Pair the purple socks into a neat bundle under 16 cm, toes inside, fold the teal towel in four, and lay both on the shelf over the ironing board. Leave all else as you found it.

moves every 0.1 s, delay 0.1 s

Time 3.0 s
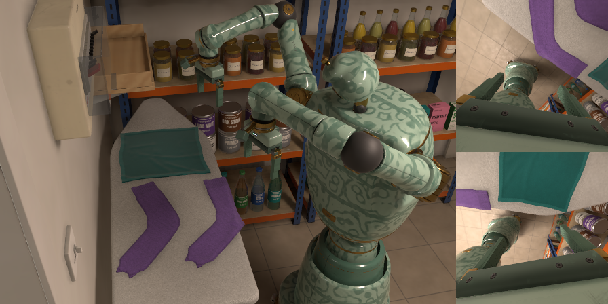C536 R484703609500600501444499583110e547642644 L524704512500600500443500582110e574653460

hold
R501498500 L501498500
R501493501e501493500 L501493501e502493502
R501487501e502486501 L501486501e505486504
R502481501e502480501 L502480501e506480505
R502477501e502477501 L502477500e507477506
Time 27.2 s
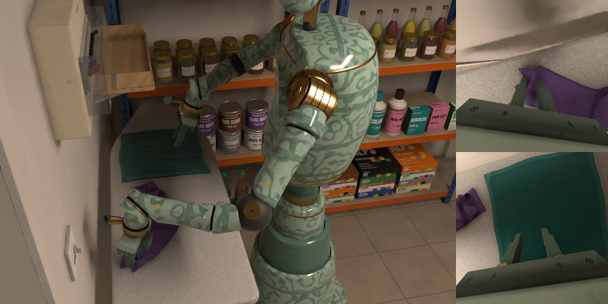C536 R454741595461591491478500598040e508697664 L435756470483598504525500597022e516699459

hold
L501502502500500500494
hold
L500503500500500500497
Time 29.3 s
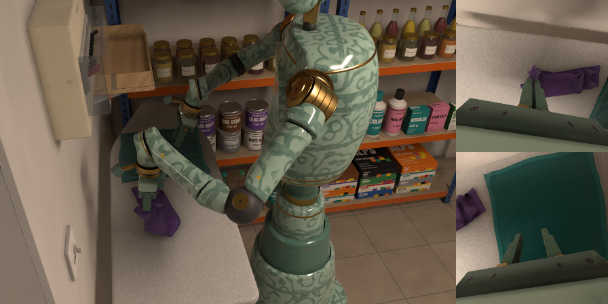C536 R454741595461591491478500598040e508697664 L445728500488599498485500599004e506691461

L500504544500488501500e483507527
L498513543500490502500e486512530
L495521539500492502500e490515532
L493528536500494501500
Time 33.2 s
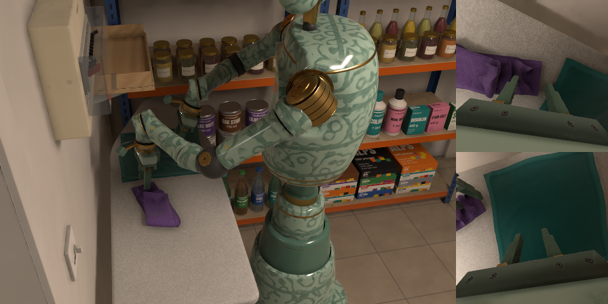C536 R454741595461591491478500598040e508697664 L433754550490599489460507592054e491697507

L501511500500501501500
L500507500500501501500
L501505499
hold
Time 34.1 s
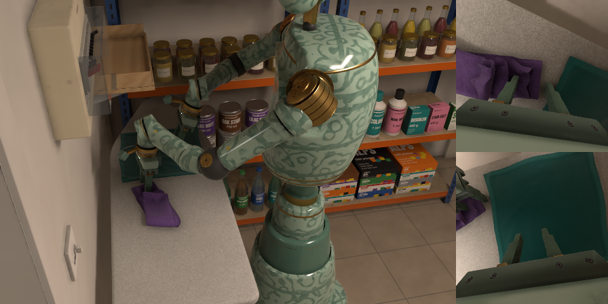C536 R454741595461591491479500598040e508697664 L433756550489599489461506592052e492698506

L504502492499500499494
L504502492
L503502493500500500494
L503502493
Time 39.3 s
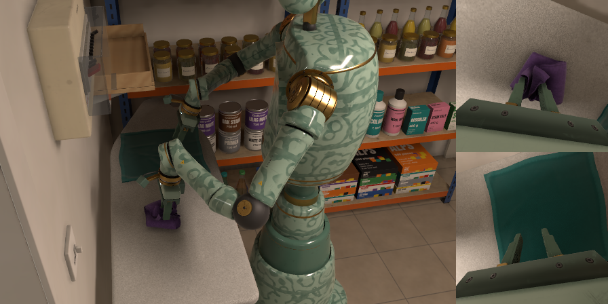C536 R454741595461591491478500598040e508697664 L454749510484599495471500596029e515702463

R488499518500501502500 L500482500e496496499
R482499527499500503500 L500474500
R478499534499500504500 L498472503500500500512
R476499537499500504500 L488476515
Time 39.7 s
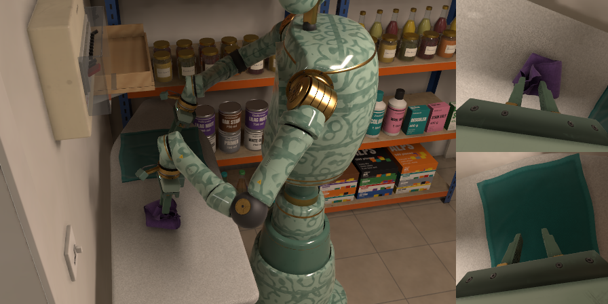C536 R447741605457590491479500598040e511694670 L453740510484599495471500596041e512699462

R475499537499500504500 L477484529500500501500
R474499536499500504500 L470493538499501503500
R474499535499500504500 L469501540498502506500
R473499533499500505500 L469506539497502509500
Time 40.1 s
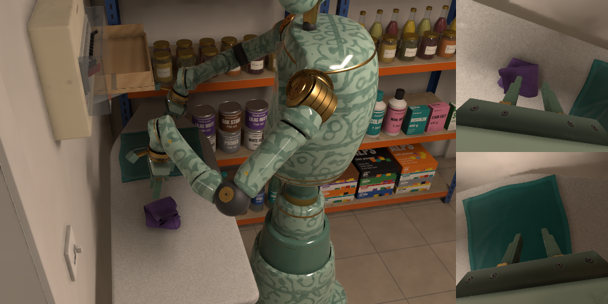C536 R436741620453587489479500598040e514691676 L442736524480598494472500596041e501698476

R470500529499500505500 L470509538497502511500
R465503523499501505500 L469511538497503512500
R460505516499501506500 L469513538497503512500
R459507506499501506500 L469513537498503512500
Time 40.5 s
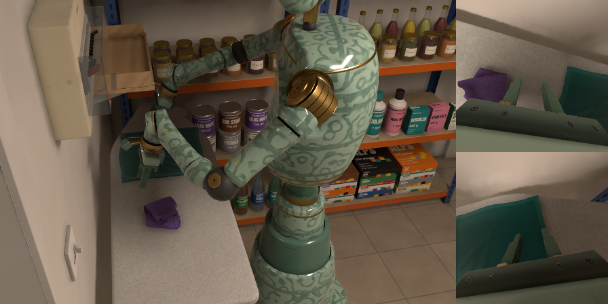C536 R421742630447584488479501598040e512690675 L429741540466593490475501597041e496700491

R459508499499501506500 L470512537498503513500
R459509493499501507500 L469512538498503513500
R460509491499501507500 L471512536498503512500
R467508492500500505500 L475510531498503510500
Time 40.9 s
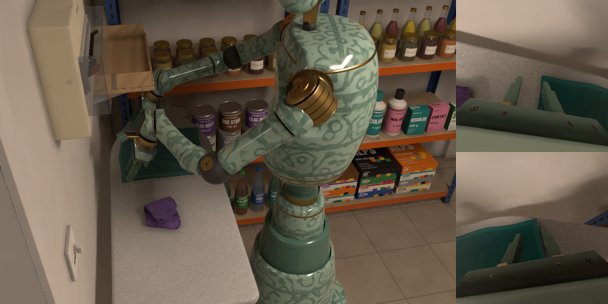C536 R404746629439579487480501598040e503691664 L417746555451586489478500598041e491697507

R476505493500500503500 L482507522499502508500
R488502495 L491503512500501505500
hold
R500499499500500501500 L500500500500501501500
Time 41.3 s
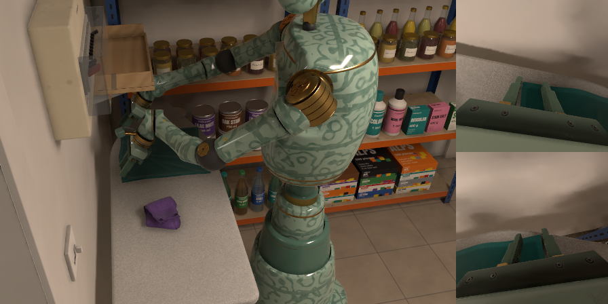C536 R398747627438577487480500598040e499691657 L412748561445582489480500598041e490695514

hold
hold
R501501500 L501501499
R502507500 L502506499
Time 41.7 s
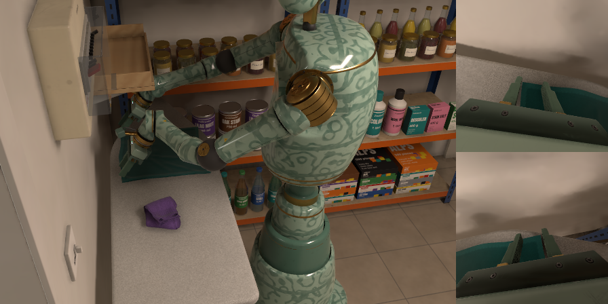C536 R398747627437577487480500598040e500691657 L412748561444582489480500598041e490695514

R502513499500501500500 L502512499
R502515499 L501514500
R501513499 L500512500
R501510499 L501509500
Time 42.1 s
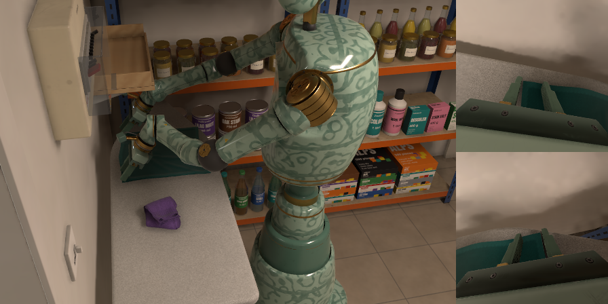C536 R398753627437577488481500598040e500693655 L412753561444582489480500598041e491696515

R501507499 L501507499
R500504500 L499504500500500501500
R499503500 L499503499
R499503499 L499503499
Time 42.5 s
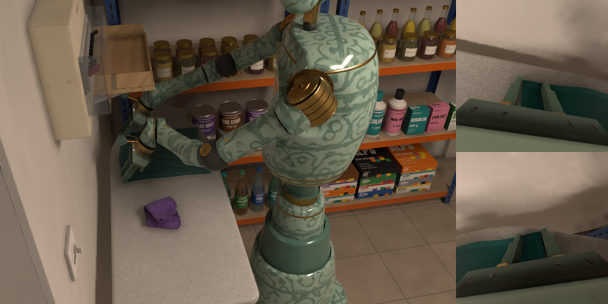C536 R398755627437576487481500598040e499693653 L412755561443582489480500598041e492697515

R499503499500500500494 L499503499500500499494
hold
R499503501501500500494 L499503498499500500494
hold
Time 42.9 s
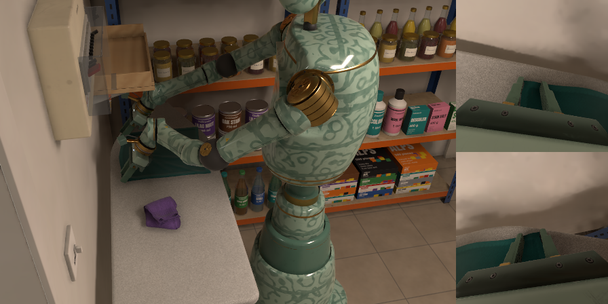C536 R398755626436576487480501598028e499693653 L412755562443582490481499598029e492697515

R499503502501501499494 L499503497499499499494
L499504497499499499500
R499503502501500500494 L499504497499500499494
R499503502501500500500
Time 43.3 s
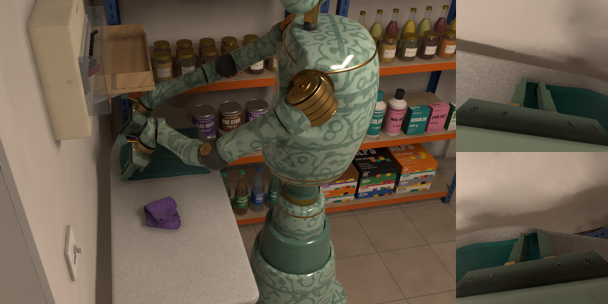C536 R398755626437576487481501598017e499693653 L412755562443582490481499598018e492697516

R499503503501501500494 L499503496499499500494
hold
R499504504501500499496 L499504495498499499496
R499504504501500499500
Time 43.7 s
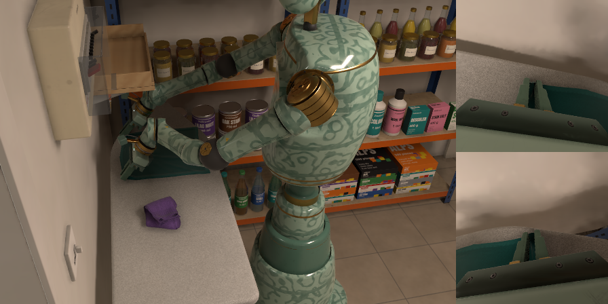C536 R398755626437576486480501598009e499693653 L412755562443582490480499598009e492696516

R499503504501501500497 L499504495498500499497
hold
R498504504
hold
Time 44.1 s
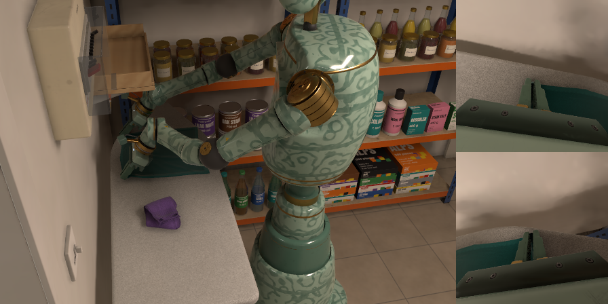C536 R398755625436576486481501598007e499693653 L412755562443582490481499598006e491696516

R499504504502500499500 L499504494499499499497
L499504495499499499504
L500504494498499499504
L500504495498499500504
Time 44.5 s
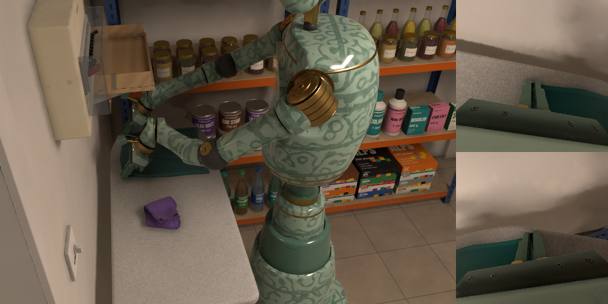C536 R398755625437576486480501598007e499693653 L412755562443582490481498598006e491696516

hold
hold
hold
R506495505 L506496497498499498500
R514485506 L514486499498499497500
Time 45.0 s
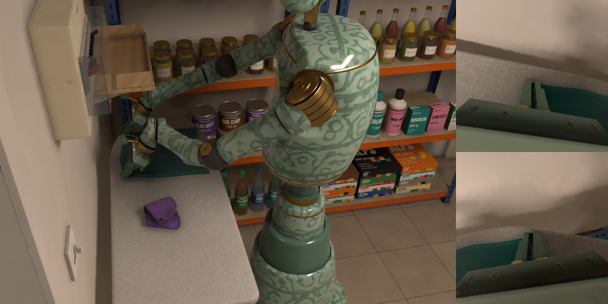C536 R398755625437576486480501598007e500694654 L412755562443581490481499598006e492697515

R522473507 L522475502498500497500
R529466508502501499500 L529467504498500497500
R534465509502501498500 L534466505499499496500
R536467509502500496500 L536468505499499496500e509510498
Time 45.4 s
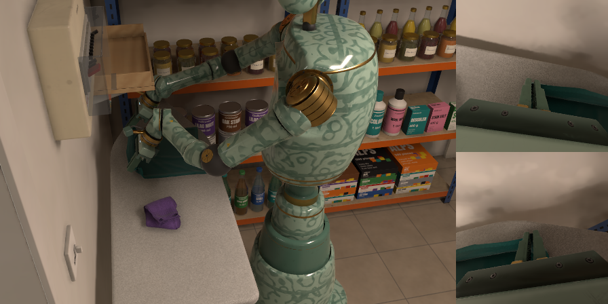C536 R408744627438577488481500598007e508693667 L422744565446584490481500598005e495701512

R538470509502500494500 L538470506499499496500e511511502
R541472510502500493500 L541472506499499496500e514514508
R545477511502500492500 L545478507499499496500e520518513
R547485512503500491500 L547485507500499495500
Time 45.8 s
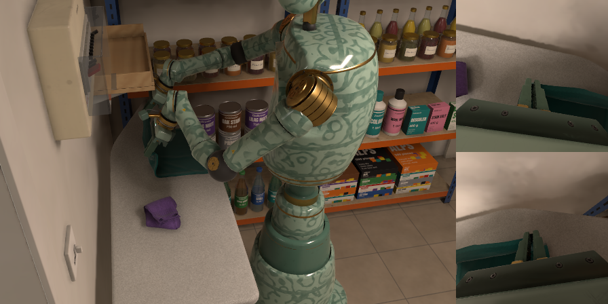C536 R421733630443581489481500598006e513690677 L435733567450586490481500598005e498705513

R546500511503500490500 L546500507500500494500
R544514510503500489500 L544514507500500493500
R537526509502500490500 L536527506500500494500e524515503
R529533508502500492500 L528533504500499495500e515510494
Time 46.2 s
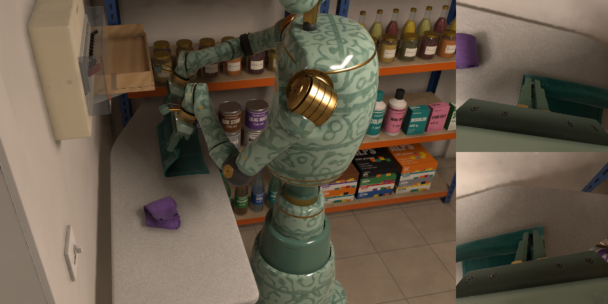C536 R442733634455589492481499598006e522686686 L456734571458590491481500598005e512715519

R519536505502500495500 L519537501500499496500e507506488
R512536504502501497500 L512537500500500497500e503503487
R507530503501501498500 L507530499e500501489
R505522503 L504522499
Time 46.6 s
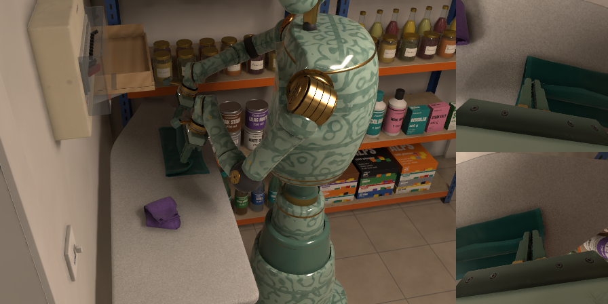C536 R449748635461592493481499598005e525690686 L463748573462592491480501598005e514716514

R502511503 L502512498
R501504502501500500529 L501505498499500499529
R500500502
hold
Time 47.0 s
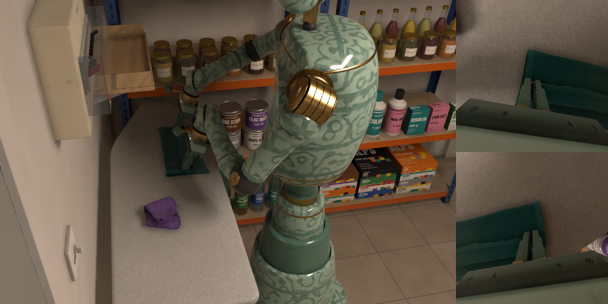C536 R450753636462592493481499598022e526691685 L464753573463592491480502598034e514716513

hold
R502499500 L501499500
R508500501500500499500 L508500501500500499500
R517502503500500498500 L517502503501500498500
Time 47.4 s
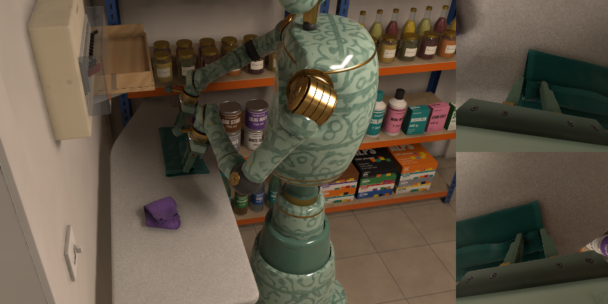C536 R451752636462592494481499598034e527691686 L464752572463593491480502598034e515717513

R526502505501500496503 L526502505501500496503
R532501506502500494503 L532501506501500494503
R532499506502500492497 L533499507501500492500e521508510
R529498506501500491500 L529498506501500492500e516506509
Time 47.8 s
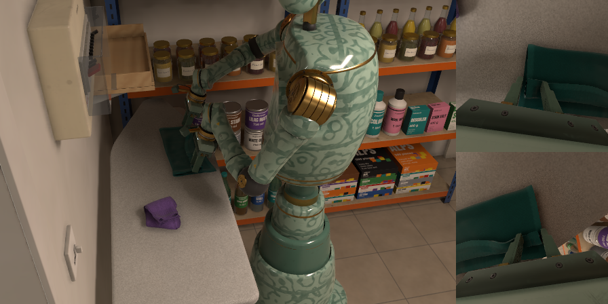C536 R461753638468595495481498598034e531688690 L475753575469595493481501598037e523720516

R518498504501500493500 L518499503501500494500e499500499
R507499501 Le479492489
Le467486484
Le463482483
